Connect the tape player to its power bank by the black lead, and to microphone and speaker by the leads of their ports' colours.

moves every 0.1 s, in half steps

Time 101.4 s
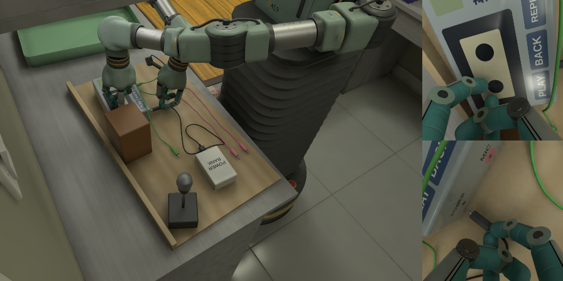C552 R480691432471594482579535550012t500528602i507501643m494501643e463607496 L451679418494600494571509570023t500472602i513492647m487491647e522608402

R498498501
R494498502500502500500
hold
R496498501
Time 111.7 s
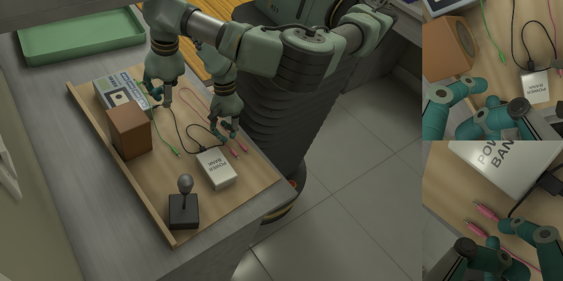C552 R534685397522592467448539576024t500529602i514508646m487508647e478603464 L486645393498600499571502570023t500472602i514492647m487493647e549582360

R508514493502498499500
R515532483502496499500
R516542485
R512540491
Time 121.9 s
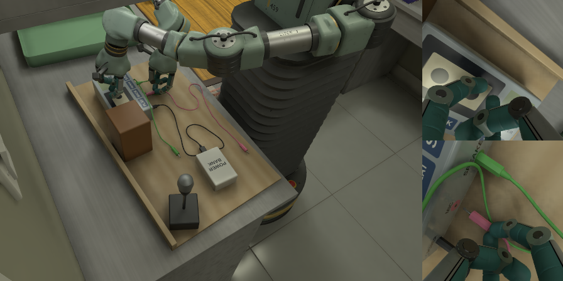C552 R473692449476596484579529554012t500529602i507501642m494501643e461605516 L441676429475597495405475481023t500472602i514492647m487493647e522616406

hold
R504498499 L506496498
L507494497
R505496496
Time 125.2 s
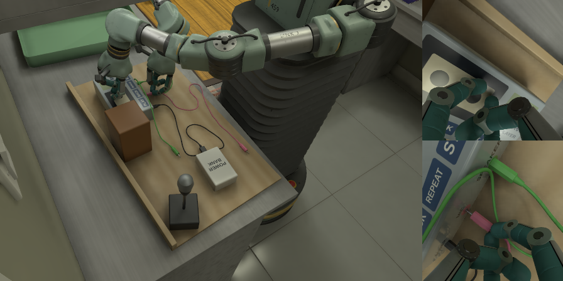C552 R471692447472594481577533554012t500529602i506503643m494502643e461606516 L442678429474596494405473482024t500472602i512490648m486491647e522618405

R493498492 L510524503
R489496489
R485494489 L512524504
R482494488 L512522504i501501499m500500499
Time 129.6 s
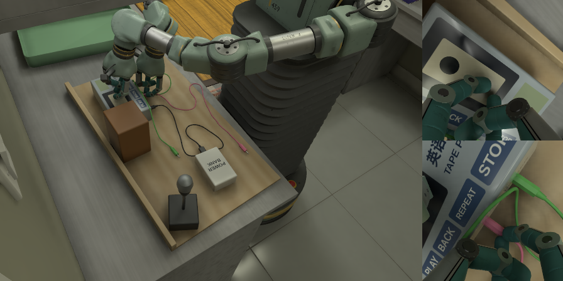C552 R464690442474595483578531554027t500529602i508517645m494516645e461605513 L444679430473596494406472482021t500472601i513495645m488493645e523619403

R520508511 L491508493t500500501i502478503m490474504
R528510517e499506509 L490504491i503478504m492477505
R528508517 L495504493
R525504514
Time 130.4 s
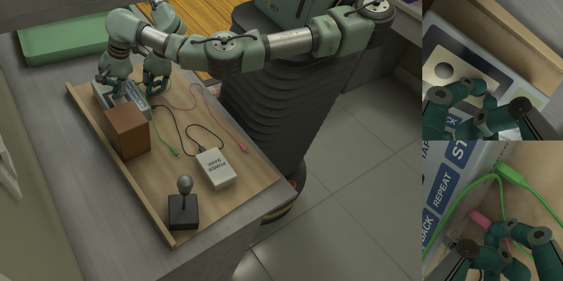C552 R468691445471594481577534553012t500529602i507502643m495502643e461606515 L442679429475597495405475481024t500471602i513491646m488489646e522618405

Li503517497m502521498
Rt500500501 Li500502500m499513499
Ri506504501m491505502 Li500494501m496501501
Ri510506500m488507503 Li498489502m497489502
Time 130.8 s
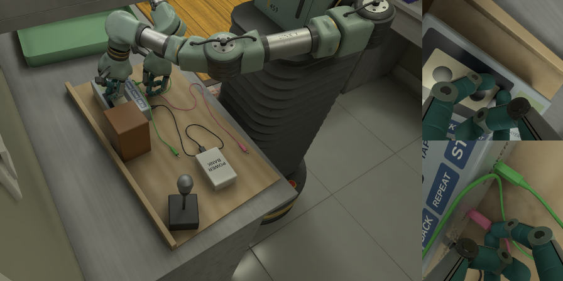C552 R469691445472594481577534553014t500529602i508503642m493503643e461606515 L442680429475597495405474482022t500472602i514501645m487507646e522618405

Ri510505499m488506502 Li498481503m499485502
Ri510505501m489505503 Li501479504m499481501
Rt500500499i502502503m498501501 Lt500500499i503478504m498479500
Ri498500504m502500502 Li506478504m498479499
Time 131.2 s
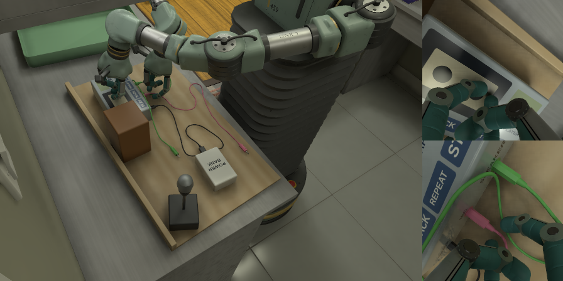C552 R469692446472594481577534553030t500529602i518508643m482509646e461606515 L442679429474596494405473482022t500472602i510490646m488491646e522618405

Rt500499499i496499503m504499501 Li509482505m496481500
Rm504499500 Li512487505m496489502
Lt500500501i514493506m495503505
Rt500500501
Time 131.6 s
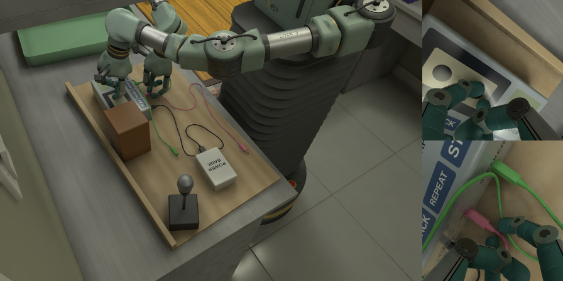C552 R469692446472594481577534553024t500528601i514507646m486508646e461606515 L442678429474597495405474482029t500471602i512488647m489481645e522617405

Ri499500500
R502498499 Li501508499m496518501
Li501511497m498519500
Li500514496m498519499
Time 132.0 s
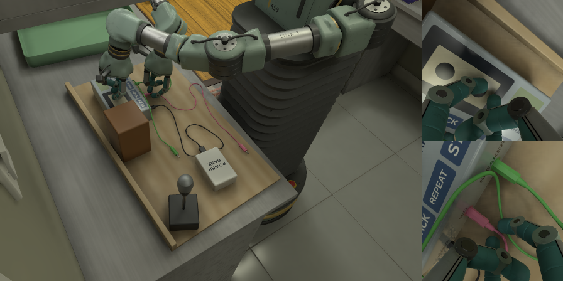C552 R469692446472594481577534553023t500528602i514507646m486508646e461606515 L442679429475597495405475481021t500471602i514495646m488498646e522618405

Li501512496m497515497
L504498499i500501500m496505499
R503490501 L516476498500494500500i499493502m495492501
R504484500 L531454496501484497500i499490503m499486502
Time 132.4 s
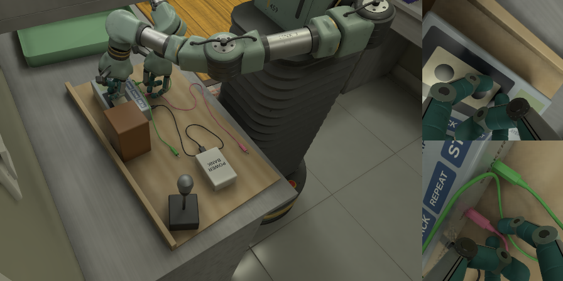C552 R469692446472594481578534553023t500528602i514507646m486508646e461606515 L442679429475597495405475481023t500472602i514500645m485505645e523618405

R504480500 L545446488502462495500i499492502m501488502e502460467
R504478499 L555454482503442492500i500496501m502494501e504458466
R502476499 L566470476503426490500
R502476499 L571480472501420491500
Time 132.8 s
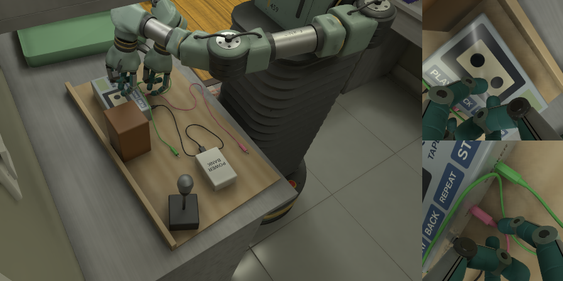C552 R469688446472594481577534553023t500528602i514507646m486508646e461604515 L451672426481598489415478453023t500471602i513492646m486493647e523612398

R503474501 L578488469499416492500
R503470501 L582492467497416493500e511482463
R503468501 L584496466493414494500
R502466499 L584498466491414495500
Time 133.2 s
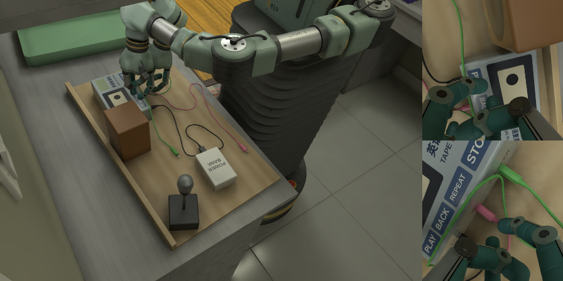C552 R469684446472594481577534553023t500528602i514507646m486508646e461601516 L463671421491598481443480420023t500471602i513492646m486493647e526609391

R504466499 L583500465490416497500e510482470
R502466499 L582502463488416498500
R504468499 L576506459486416502500
R504470500 L573510456484416502500
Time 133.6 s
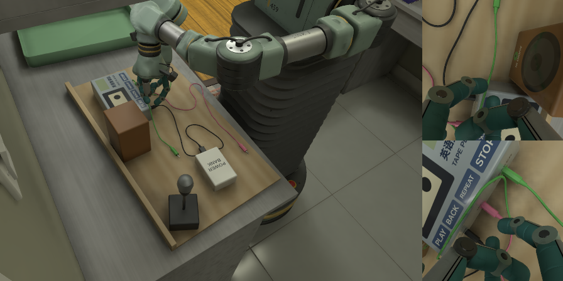C552 R469679446472594481577534553023t500528602i514507646m486508646e461598517 L476672415502596474484474405023t500471602i513492646m486493647e528607386

R504472499 L562518451482416503500e513502478
R502474499 L556528445480418504500e509506484
R502476499 L548538438481426506500e510504481
R502476499 L543546431481436506500
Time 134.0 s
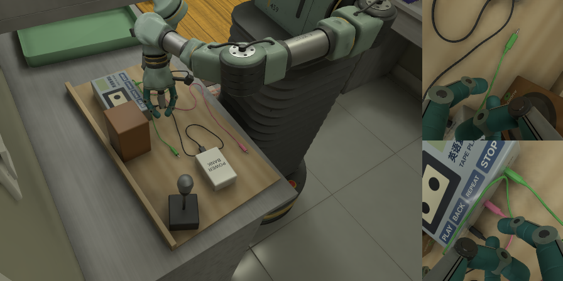C552 R469676446472594481577534553023t500528602i514507646m486508646e461595517 L484677406513593467525465410023t500471602i513492646m486493647e530608382

R502476499 L541548425487456505500
R502478499 L538546429493476503500
L529534448
hold
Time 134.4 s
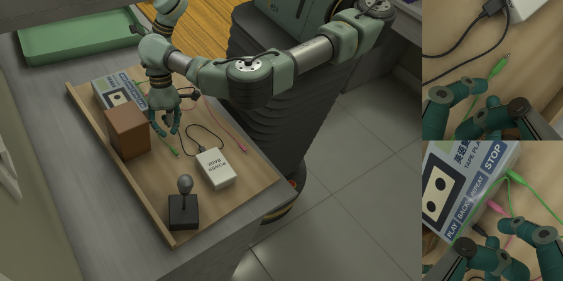C552 R469673445472594481577534553023t500528602i514507646m486508646e461593518 L489684396516592465538461416023t500471602i513492646m486493647e534611376

hold
R503496501
hold
hold
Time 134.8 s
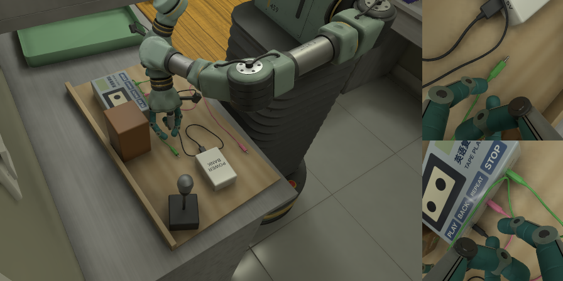C552 R469673446472594481577534553023t500528602i514507646m486508646e461593518 L490684395516592465538461416023t500471602i513492646m486493647e535612375

hold
hold
L502498499
L501498497
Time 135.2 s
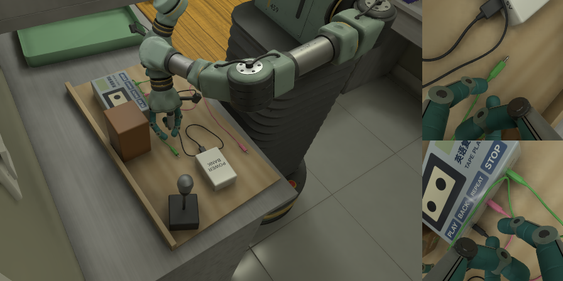C552 R469673446472594481577534553023t500528602i514507646m486508646e461593518 L490684395516592465538461416023t500471602i513492646m486493647e535612375

hold
L502498499
hold
hold
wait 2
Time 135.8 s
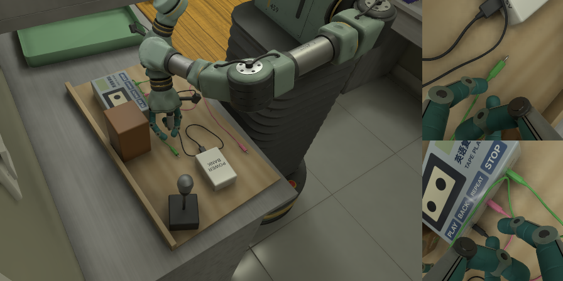C552 R469673446472594481577534553023t500528602i514507646m486508646e461593518 L490684395516592465538461416023t500472602i513492646m486493647e535612375

L506516489
L509534479
L511544478
L507542486
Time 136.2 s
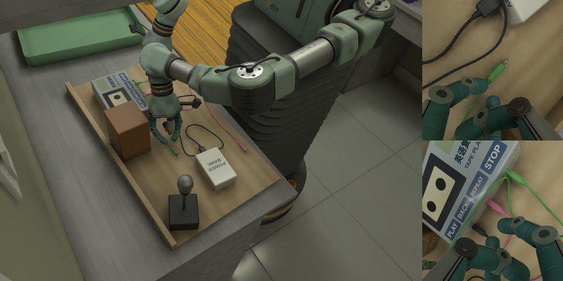C552 R469673446472594481577534553023t500528602i514507646m486508646e461593518 L490687393516592465538461416023t500471602i513492646m486493647e536614374

L504530494e497514508
L504522499e495504509
hold
L503504501
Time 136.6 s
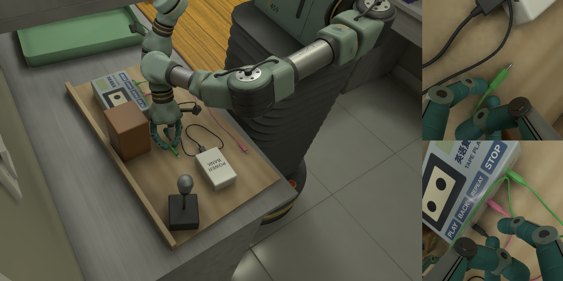C552 R469673446472594481577534553023t500528602i514507646m486508646e461593518 L490693392516592465538461416023t500472602i513493646m486493647e536616375

Lm501499500
Li501499501m501498500
Li501498501m501496500
Li501497501m502495500
Li491503498m510502498
Li481510488m519510488
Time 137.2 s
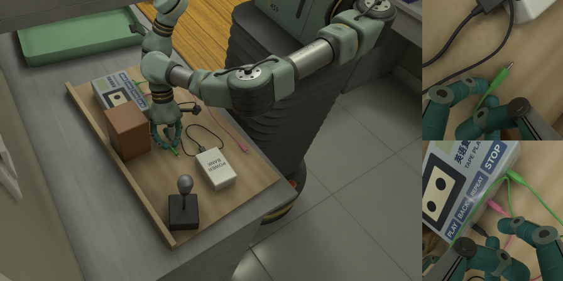C552 R469673446472594481577534553023t500528602i514507646m486508646e461593518 L490693392516592465538461416023t500472602i513493646m488492646e536616375

hold
Li486507490m514508489
Li490500495m512502493
Li491497496m511500494
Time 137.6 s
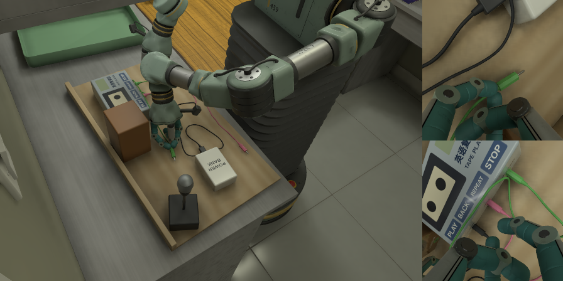C552 R469673446472594481577534553023t500528602i514507646m486508646e461593518 L490693392516592465538461416012t500471602i507501642m493499642e536616375

Li491497497
Lt500500499m511501494
Li492499497
hold
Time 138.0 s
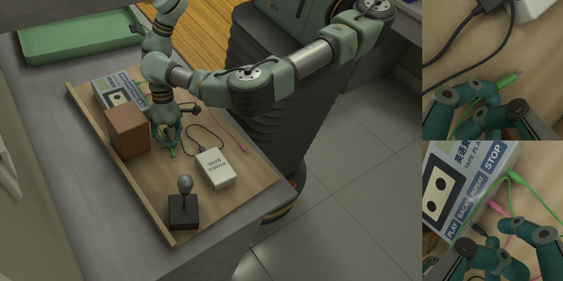C552 R469673446472594481577534553023t500528602i514507646m486508646e461593518 L490693392516592465538461416012t500472602i507499643m495497642e536616375

hold
L502476506500508500500
R504492500 L500456511504516499500t500500501
R504466499 L497448519508536499500
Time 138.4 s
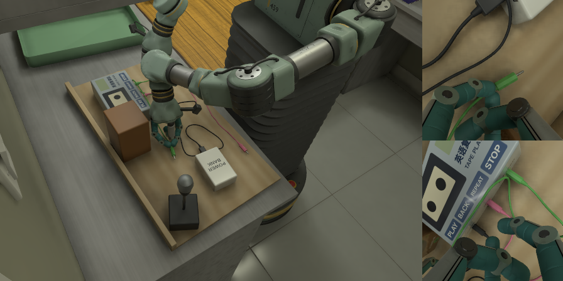C552 R469673446472594481577534553023t500528602i514507646m486508646e461593518 L490692393516592465537461415012t500472601i507499643m495497642e535614374

R503434497499504498500 L496454523514554498500
R501418491495524493500e505454502 L495468530516570498500
R498418484490548487500e505464496 L494476535516578498500
R496434474487568479500e504480479 L493484537513580499500
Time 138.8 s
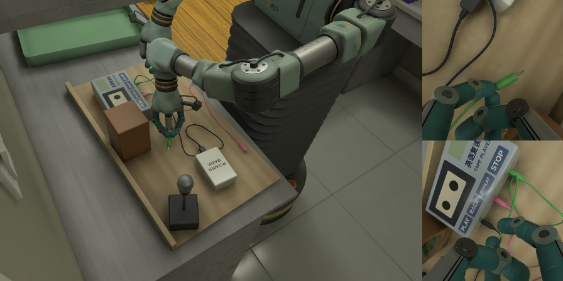C552 R469664445472594482581533548023t500528602i514507646m486508646e462587518 L489686396507594468511467406012t500472602i507499643m495497642e537609372

R493448462486580476500 L491490538511580500500
R491464450486584476500 L490498539509582501500
R490476437487586477500 L488504535507582501500
R489484429489586478500 L489512530504582505500
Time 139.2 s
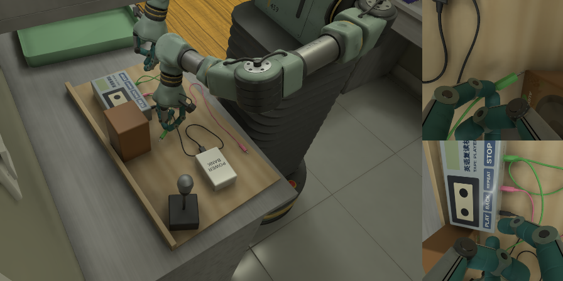C552 R467656438478596485597523503023t500528602i514507646m486508646e462587513 L486685403493596474464473411012t500471602i507499643m495497642e538607370

R487490424489586478500 L486518525502580506500
R486494422492586480500 L486528519500572506500
R485496420492586480500 L483534516498558505500
R485498420493586481500 L487528510498538505500
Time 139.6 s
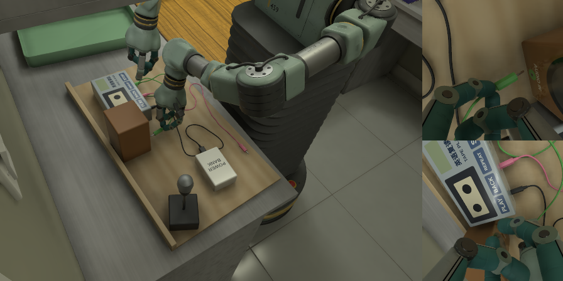C552 R465655426484598490590510457023t500528602i514507646m486508646e463590501 L483689407481596480433472431012t500471602i507499643m495497642e539609369

R485496420493588483500 L493516505499520503500
R485498420495588483500
R485496420496588484500
R485498420498588484500 L503498501
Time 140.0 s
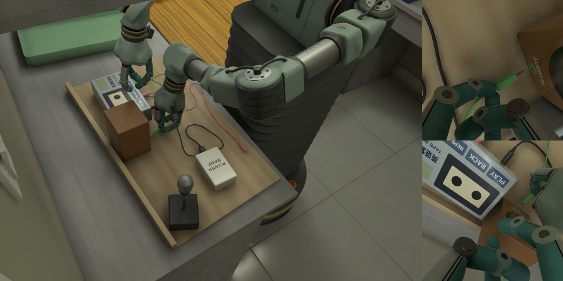C552 R462655413490599494560501420023t500528602i514507646m486508646e466594487 L482691407478596481427471438012t500471602i507499643m495497642e539611369

R486498422498588486500
R486500422501588487500
R485502426502588488500
R487506430504584490500
